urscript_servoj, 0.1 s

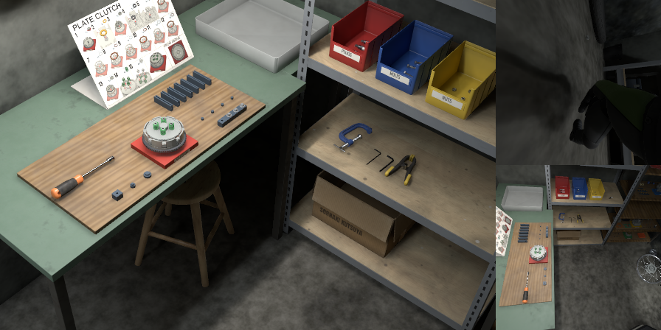R joints -16 26 62 4 -24, 353 -446 26, 32 -59 -74, 88 48 0, 8, tips 17 31 106, 18 63 108, 7 44 74, -10 40 66. Torso joints 140. Base. Camera 205 0 2317, -67 -28 -69, -42 91 4
servoj([-0.2758, 0.4615, 1.0838, 0.0753, -0.4227])
rq_move(235)
set_thumb([0.017, 0.031, 0.106])
set_index([0.018, 0.063, 0.108])
set_middle([0.007, 0.044, 0.074])
set_ring([-0.010, 0.040, 0.066])
set_torso([0.140])
set_base([0.000, 0.000, 0.0000])

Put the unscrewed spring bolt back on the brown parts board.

set_index([0.017, 0.063, 0.108])
set_middle([0.006, 0.044, 0.074])
set_base([0.000, 0.000, 0.0045])
